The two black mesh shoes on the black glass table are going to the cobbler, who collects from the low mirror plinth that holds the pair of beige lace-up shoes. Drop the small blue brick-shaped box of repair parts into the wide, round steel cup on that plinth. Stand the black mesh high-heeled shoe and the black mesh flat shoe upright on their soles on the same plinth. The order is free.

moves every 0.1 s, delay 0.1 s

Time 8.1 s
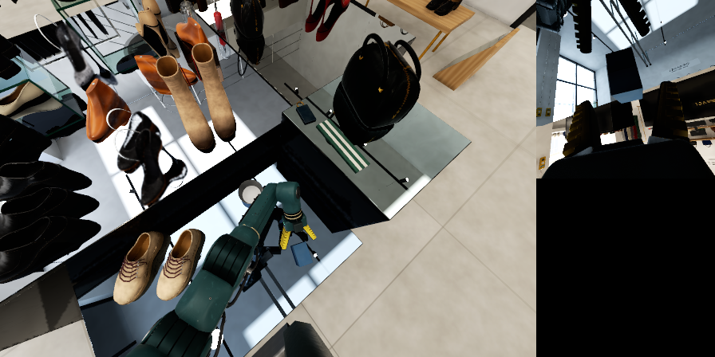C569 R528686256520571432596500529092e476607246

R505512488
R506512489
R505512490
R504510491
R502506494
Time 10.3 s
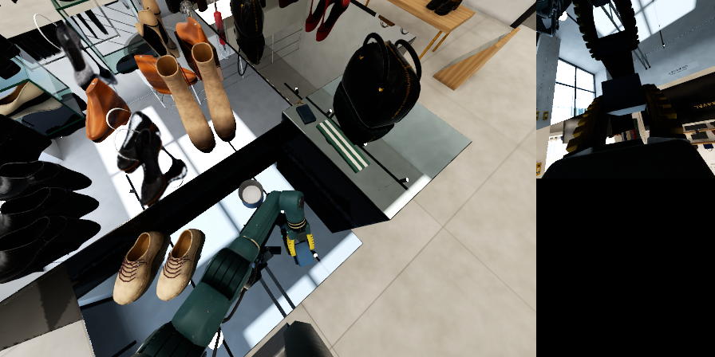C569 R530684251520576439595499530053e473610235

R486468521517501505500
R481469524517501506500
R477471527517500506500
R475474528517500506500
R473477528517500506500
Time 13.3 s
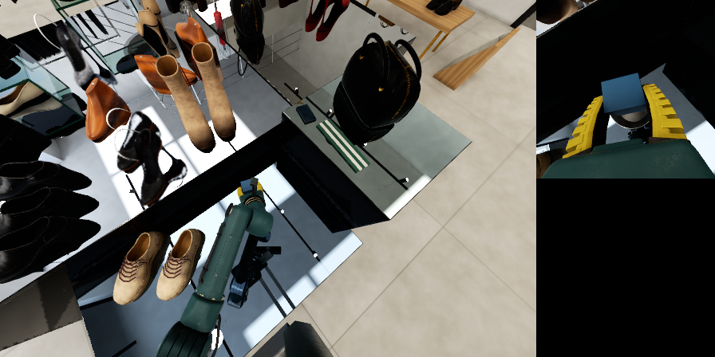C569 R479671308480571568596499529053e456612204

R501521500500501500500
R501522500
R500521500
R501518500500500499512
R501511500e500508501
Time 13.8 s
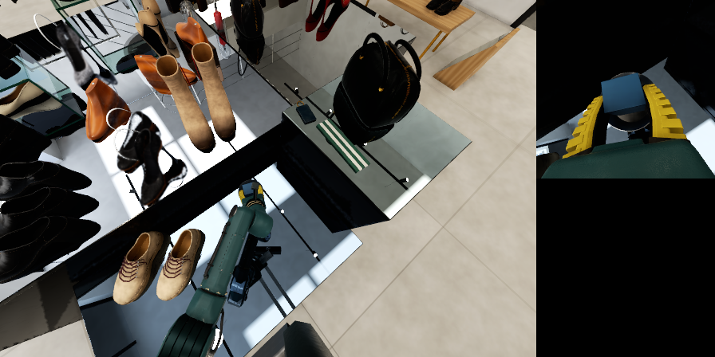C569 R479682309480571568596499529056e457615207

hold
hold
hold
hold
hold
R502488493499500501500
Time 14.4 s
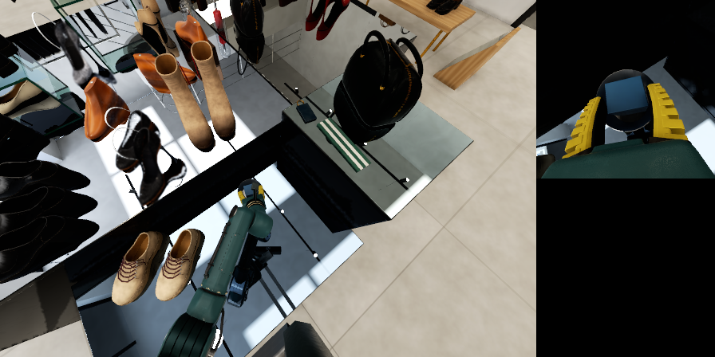C569 R479682308481571568596499529065e457615206

R503474487499500501513
R498462484499501500500
R488456486499501499521
R476454491498502499500
R466457496498502498506
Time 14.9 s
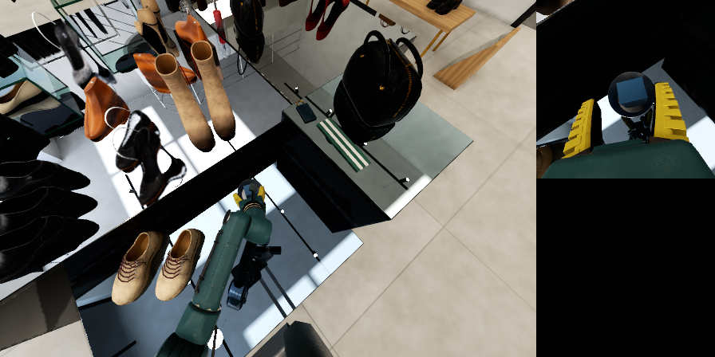C569 R477665302482572567596499527090e454608195

R460460498499502498500
R457463497499503499500
R454466496499503499500
R452468496500503499500
R451471496500504499500
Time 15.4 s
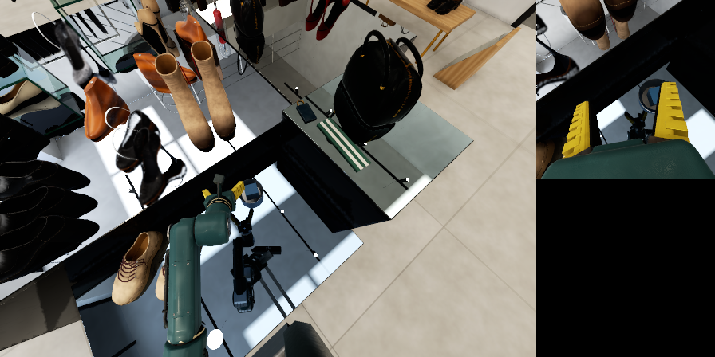C569 R454644300488575565598496522092e463605187

R450474496500505500500
R448477497501505500500
R446480497502505500500
R445482499502506501500
R445485501503507501500
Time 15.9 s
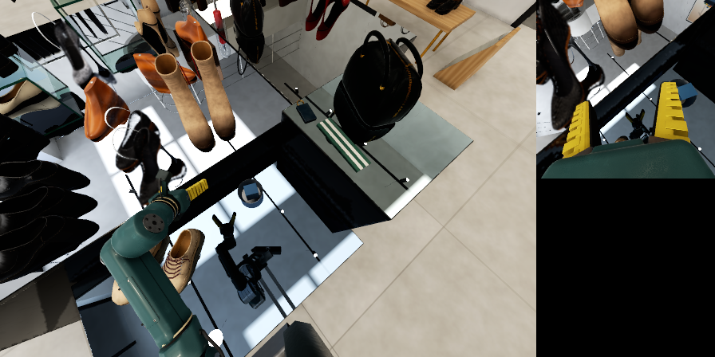C569 R427631298496573568599495511092e466607199

R445489504504508501500
R446493508505509502500
R453500516506510504500
R463506521507510504500
R480511520505506503500
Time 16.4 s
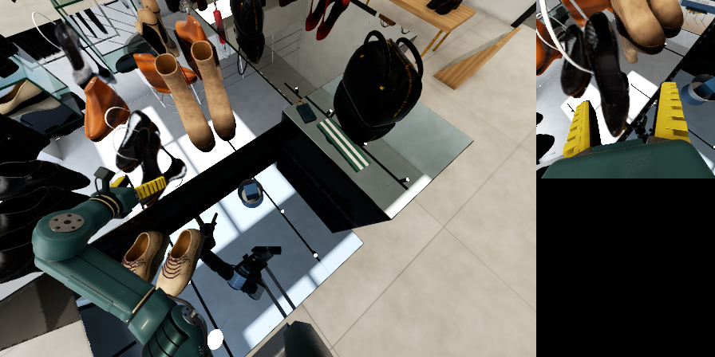C569 R400628304506567574600498493092e447609214

R494512516502502502500
R503510511
R503506507
R501503503
hold
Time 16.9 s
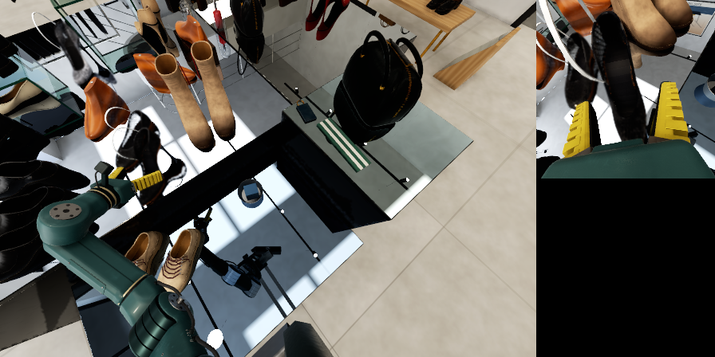C569 R396632310508565576599500489092e444610217

hold
hold
R499505507500501500500
R498510515
R498513519
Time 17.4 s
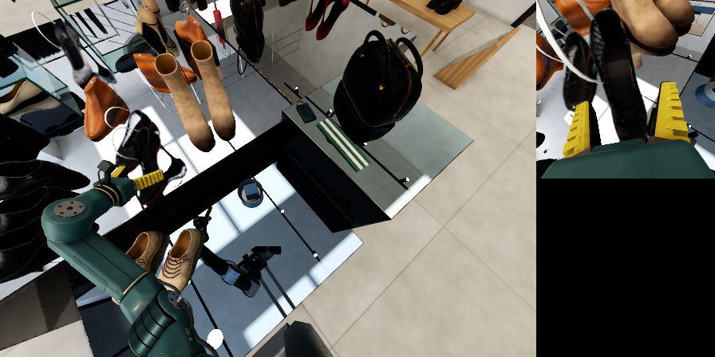C569 R396635313509565576599500488092e443610219

R500514518
R502514515
R502512513
R501507508500500500500
hold
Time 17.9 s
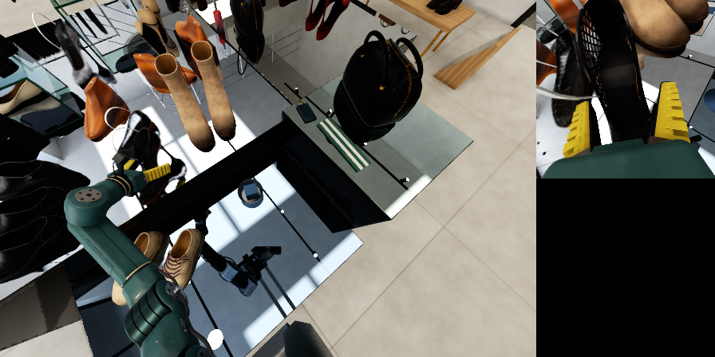C569 R397641321509565576599500488092e440611222

hold
R500500500501500500460
R500500500501500500460
R500500500500500500460
R500500500500500500460
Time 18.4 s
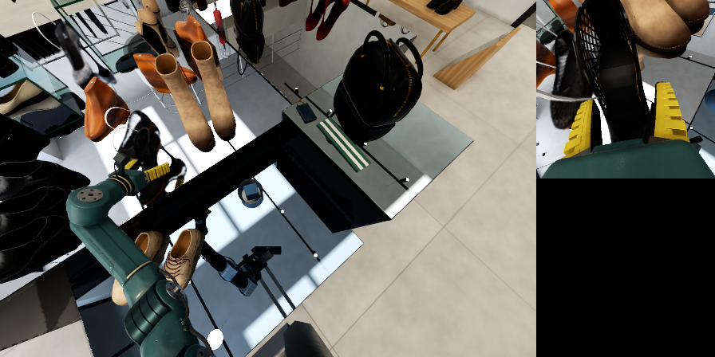C569 R397641321509564576599500488072e440611222

R500500500500500500460
R501500500500500500490
R500500500500500500490
R500500500500500500490
R500500500500500500490
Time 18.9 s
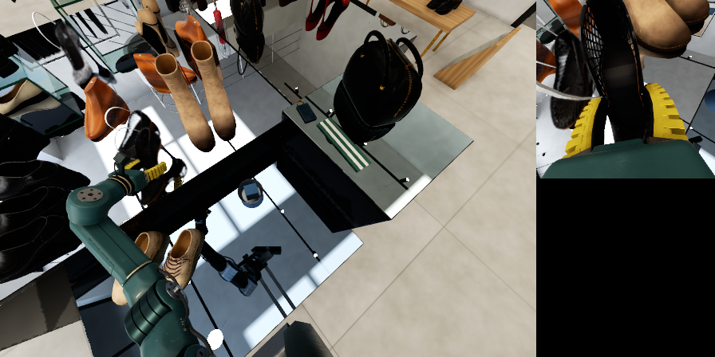C569 R397641321509564576599500488061e440611222

R500500500500500500490
hold
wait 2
R501488500
R503476498
R514469491
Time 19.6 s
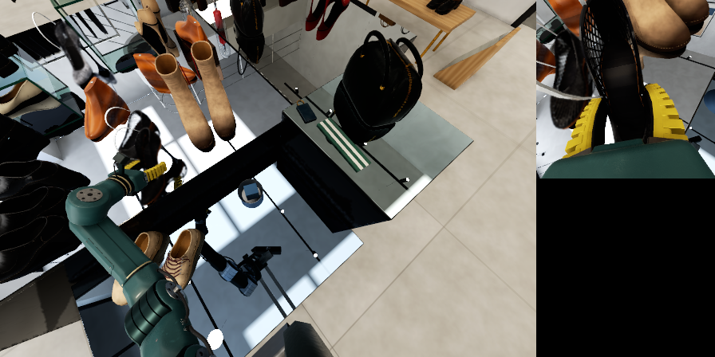C569 R397638321509564576599500489061e440610222

R527472483
R541478479
R548485479
R552493480
R553500482
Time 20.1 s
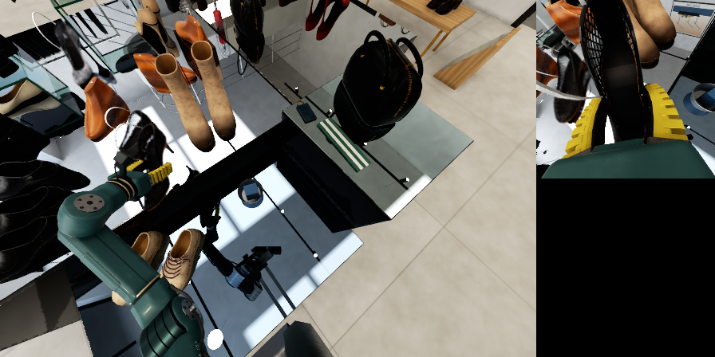C569 R416626311508564576599501489061e456610209

R554506485
R554509487500502499500
R554513488
R553516489
R553519490
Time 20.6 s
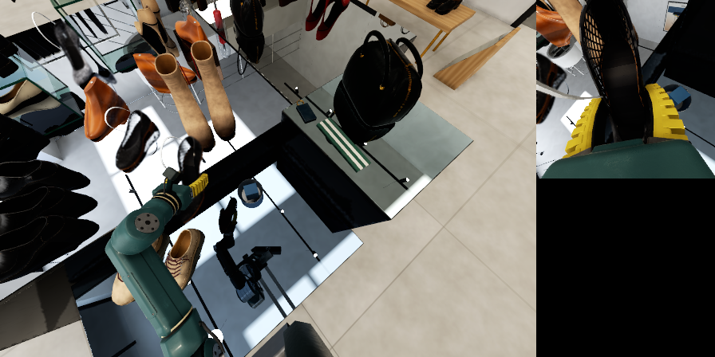C569 R444631303509565576599500488061e468608191

R552520491
R550522492
R550524492
R550525494
R549526494
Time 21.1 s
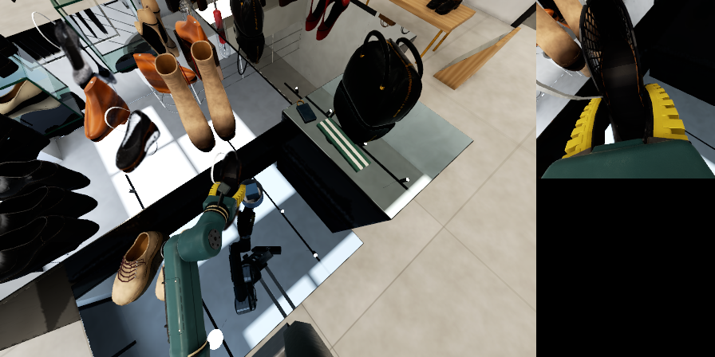C569 R472643298509564576599500488061e459607180

R549528494
R548530494
R547531495
R547532495
R546533495
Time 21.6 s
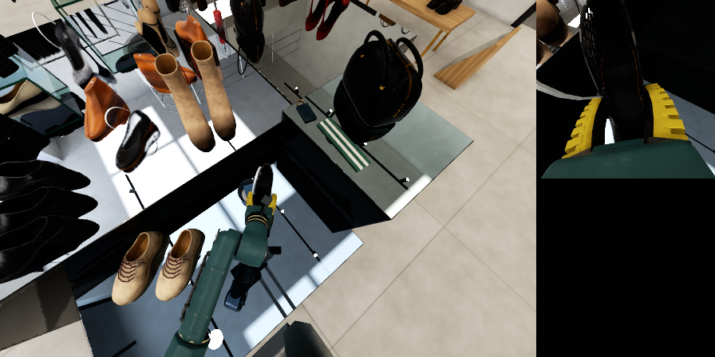C569 R498659295509564576599500488061e449612192

R543534494
R538535494
R531534494
R519528496
R507521498
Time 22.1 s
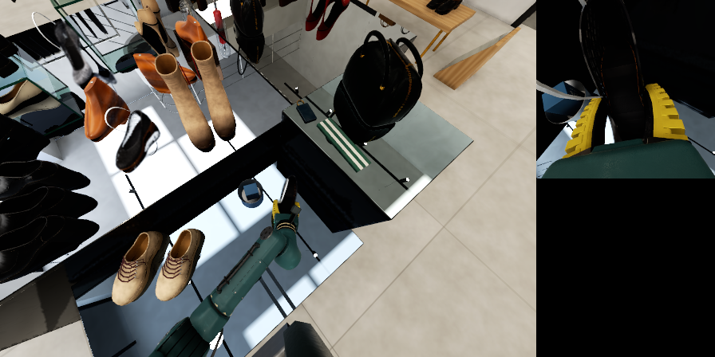C569 R518678292510564576599500488061e455619205

R500513499
R500507500
R500503500
hold
hold
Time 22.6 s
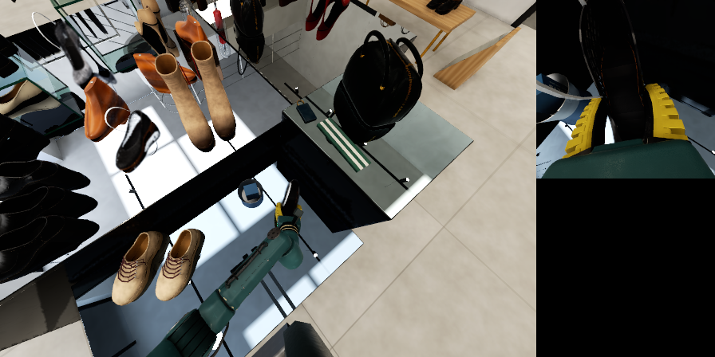C569 R519683292510564576599500487061e455620206

R500505500
R499511500500501500529
R499509500
hold
hold
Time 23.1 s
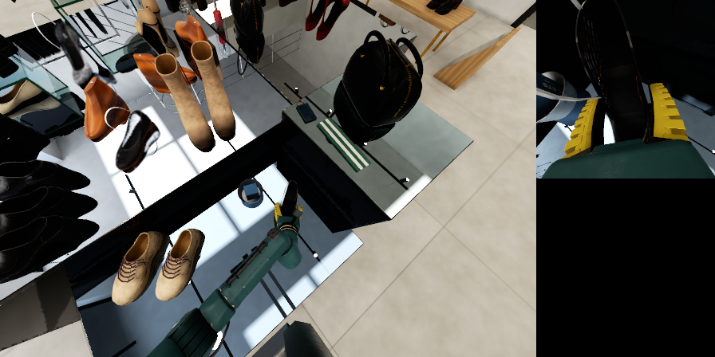C569 R519686292511564576599500486083e456620206

R500500500
hold
hold
hold
R499491489
R497480477500499500500
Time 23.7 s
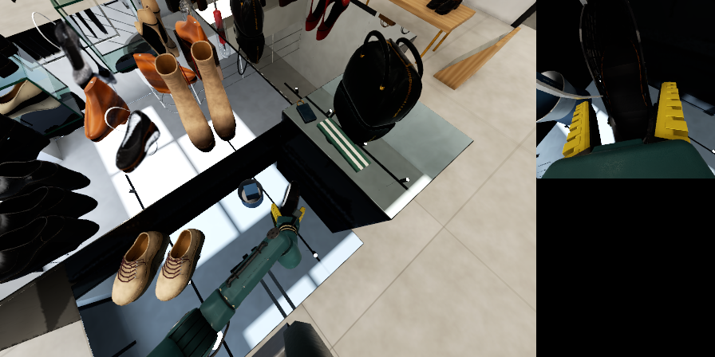C569 R519685290511564576599500486092e455620205

R493472467498498499500
R488466467496497498500
R479461475495495497500
R470459486493494496500e479487472
R463460496493494496500
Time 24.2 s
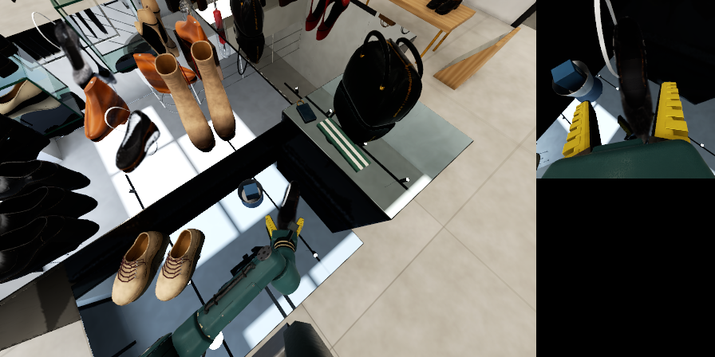C569 R509666276509570571600494493092e442613193

R460462503494495496500
R458465508495496497500
R457468512495496498500
R455470516496496498500
R454472518496497498500
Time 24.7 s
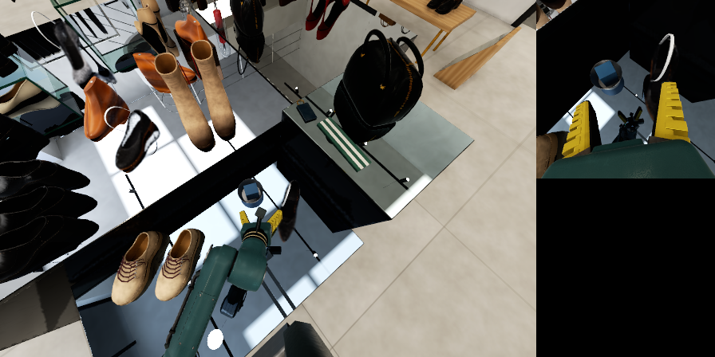C569 R487647281508576564599488501092e449607176

R453476519497497499500
R453477521498497499500
R452480522498498499500
R451481523498498500500
R451484523498498501500
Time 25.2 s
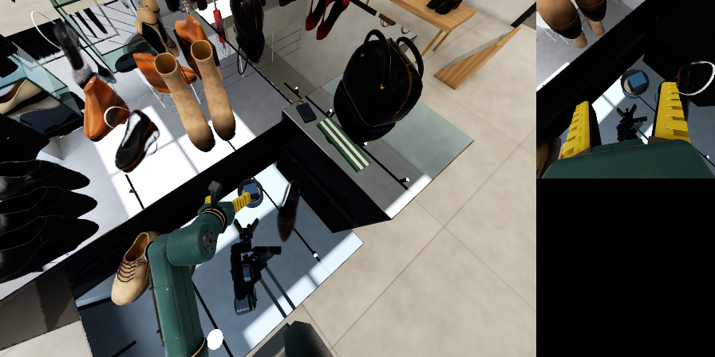C569 R462635292508579561599485506092e465610186

R451486522498499501500
R451487522
R450488523499499501500
R450490523
R450491522
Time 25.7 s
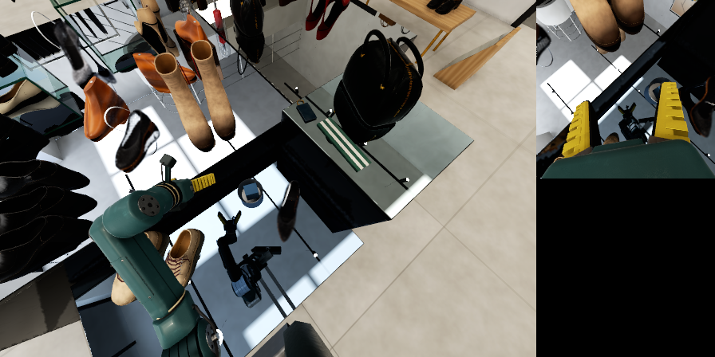C569 R435629304507581559599486507092e457612208

R450492522500500502500
R450494522
R450496522501500502500
R449497522502500502500
R449499522502501503500
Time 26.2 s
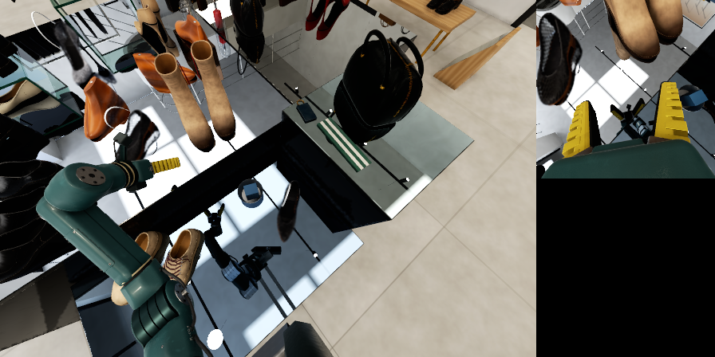C569 R407625317506580560599488506092e441608225

R449501522502501503500
R450503522502501503500
R450505523503501504500
R451508524503502505500
R454512525504502505500
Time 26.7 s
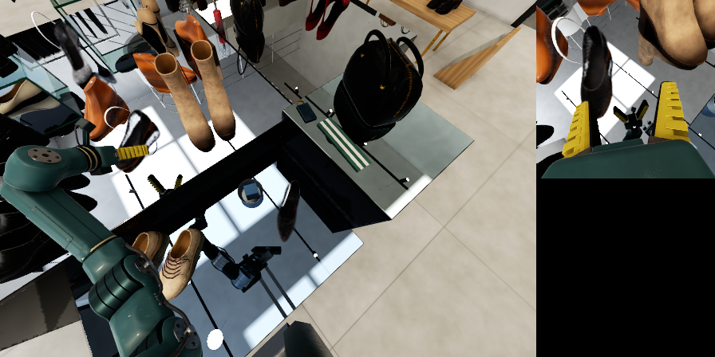C569 R380627329504578562600494501092e423601237

R462518527505502505500
R473523527505503505500
R486522523503502504500
R496517517
R502513510
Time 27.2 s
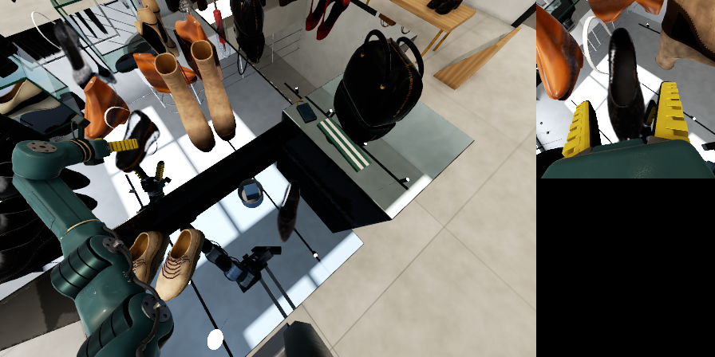C569 R367636341503574567600500497092e413595246

R502509506
hold
Re502515499
Re502515499
R501501500
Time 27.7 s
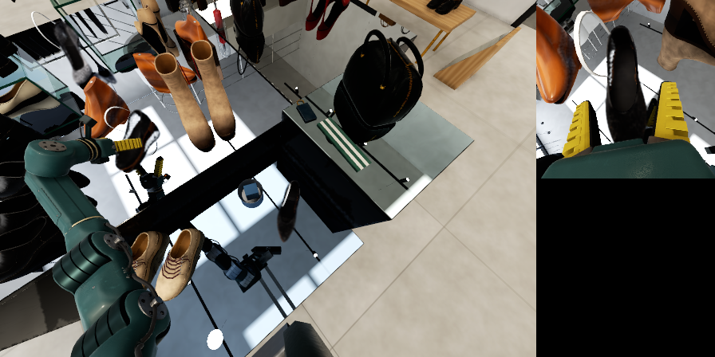C569 R367638343502574567600500497092e413596247

hold
R501501501
R500506506
R500512511
R500515515500501500500
R500516516
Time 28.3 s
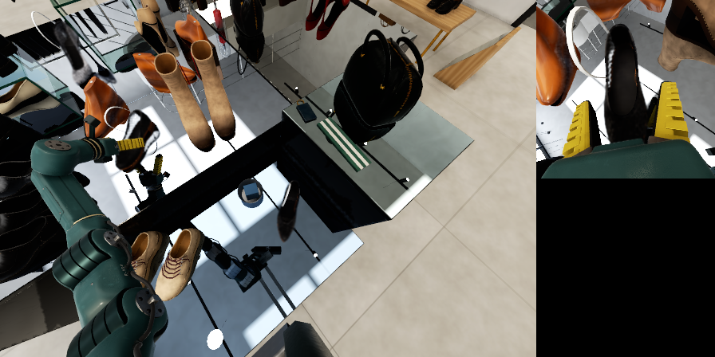C569 R368642346502574567600500497092e411594250

R499515515
R500513512
R500508507
hold
hold
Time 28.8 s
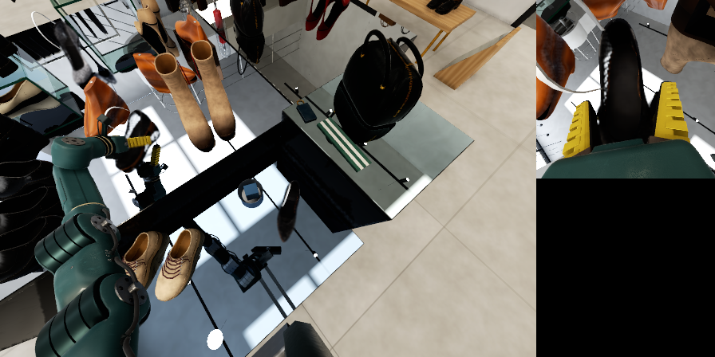C569 R368648352503574567600500496092e409589255

R500500500500501500460
R500500500500501500460
R500500500500500500460
R500500499500500500460
R502501500500500500460
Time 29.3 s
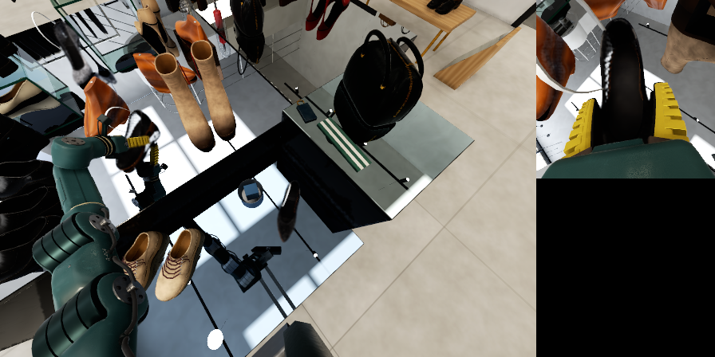C569 R368648352503574567600500495072e409589255

hold
hold
hold
R501489500
R502476498500502500500
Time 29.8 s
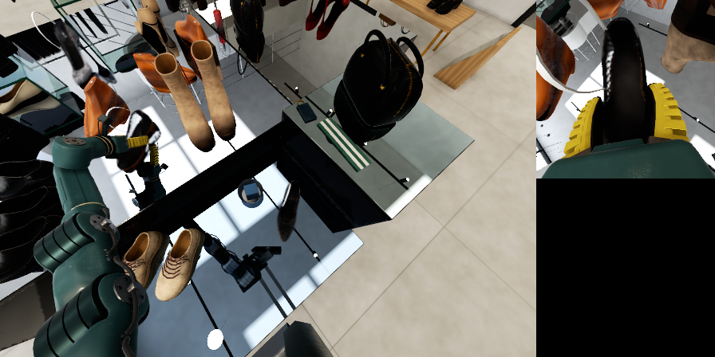C569 R368648352503574567600500495071e409590255

R504466490501508501500
R509465480500514500500
R518470468500517499500
R525475462500519499500
R532483458500520500500
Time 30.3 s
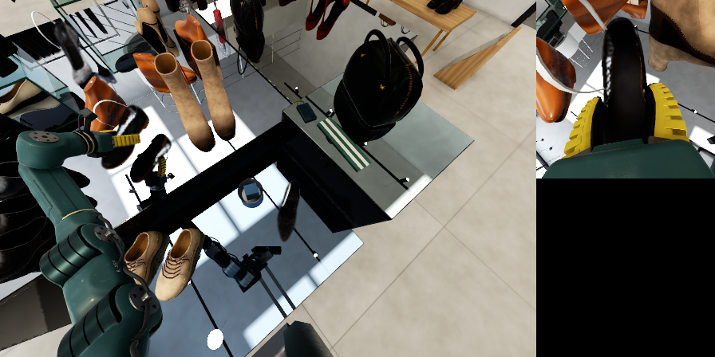C569 R374632342516574565597501476071e412595246

R534488458500519500500
R538494459500519499500
R539497461500520499500
R541500464499520499500
R543502466499520499500
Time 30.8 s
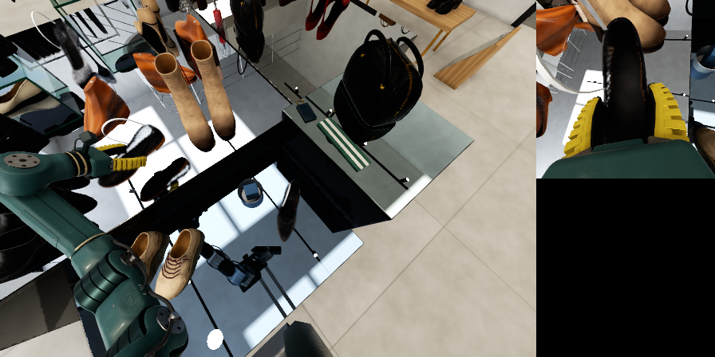C569 R393628320537574556583501444071e422605235

R544505469500520500500
R544508470500520500500
R545511472500520499500
R545513474500520499500
R545515475499520499500
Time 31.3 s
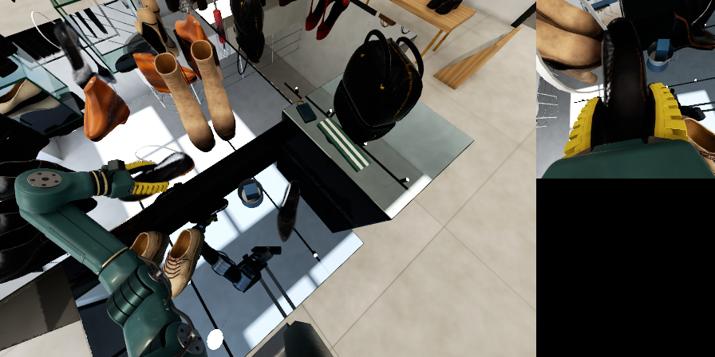C569 R417632303554574540558501419071e433612228

R544517476499520500500
R543519477500520500500
R543521477500519499500
R542523477500519499500
R540524477500519500500
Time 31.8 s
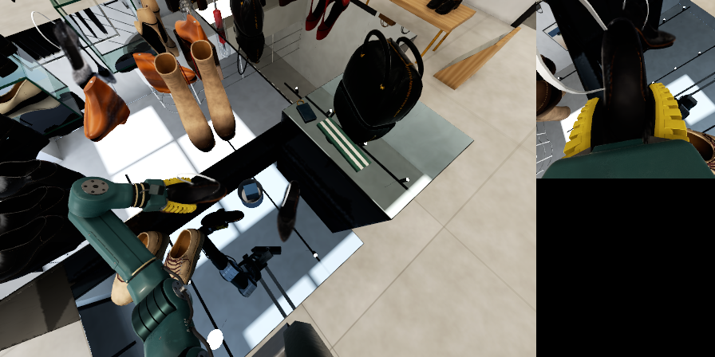C569 R440642290564574518526501403071e446612220

R539526476500519500500
R537528475500519500500
R535531475500519500500
R533532475500518500500
R531534473500518500500
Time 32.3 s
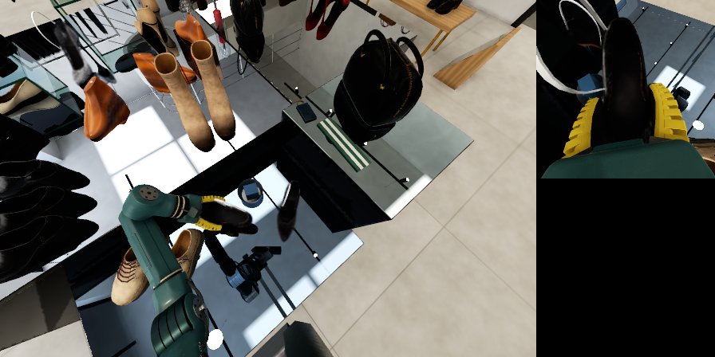C569 R460658277566575494490501401071e454615213

R528535472500518500500
R524537473500518500500
R520539476500518500500
R515538480500517500500
R509534486500515500500
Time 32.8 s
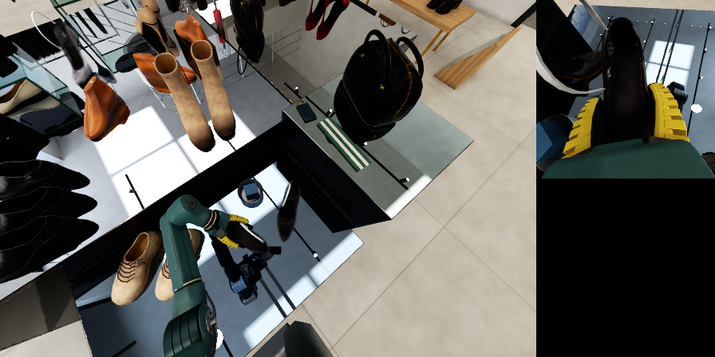C569 R474678263561574471457501410071e457619210

R504526493500510500500
R501518498
R500512500501501501500
R500507500
R500503500500500500500
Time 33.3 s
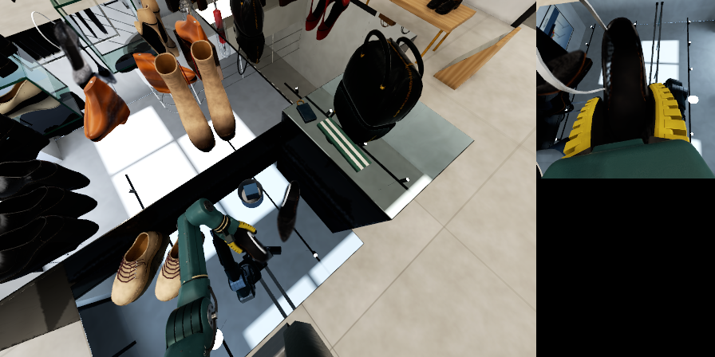C569 R476690260556575464445501416071e456621212

hold
hold
hold
R499504500
R498509500500500500518
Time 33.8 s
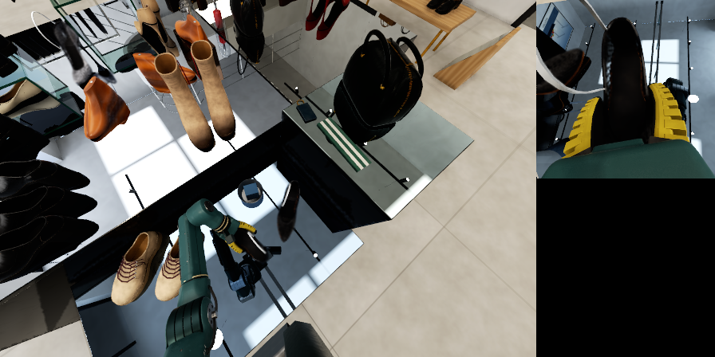C569 R476691260556574464446501416071e455621213

R499507500
R499503500
R500501499
Re498493504
hold
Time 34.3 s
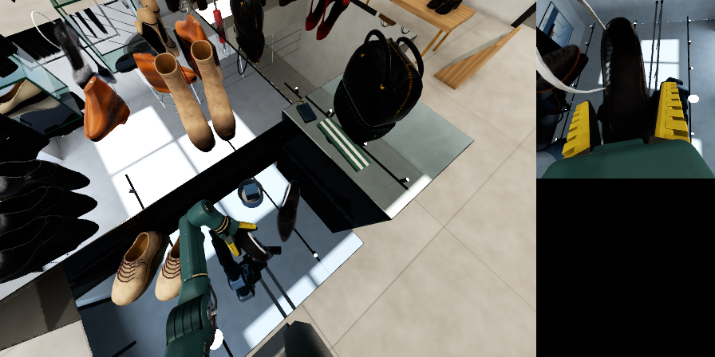C569 R475693260556574464446501416092e455621213

hold
hold
R494492504
R488484508500500501500
R483475512
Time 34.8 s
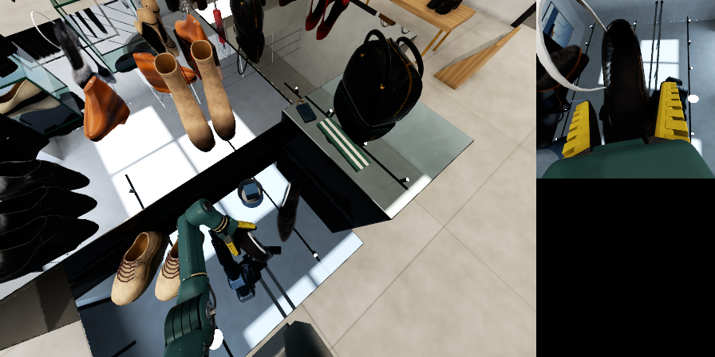C569 R473690261556575464446501416092e455620214

R482468512
R483462511
R487459509
R490458507
R491459505
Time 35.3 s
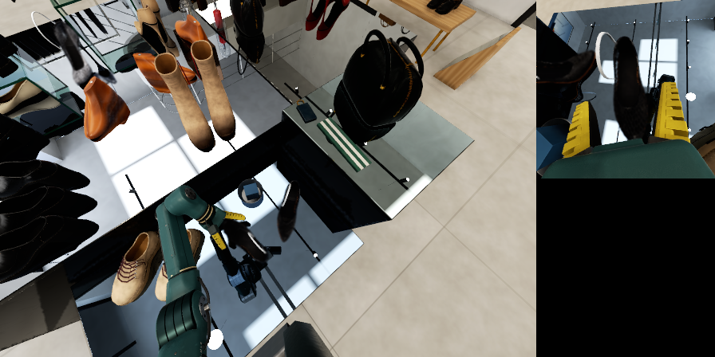C569 R465670267556575465446501416092e453611217

R493466504
R495475504
R497486502
Re497487505
R500500500
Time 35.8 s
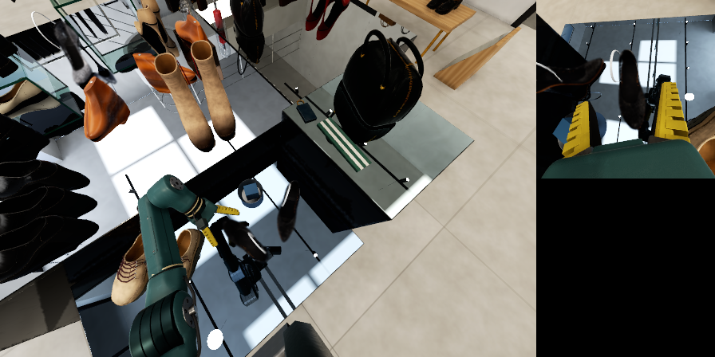C569 R462658268556575464446500416092e451598220

hold
hold
hold
hold
hold
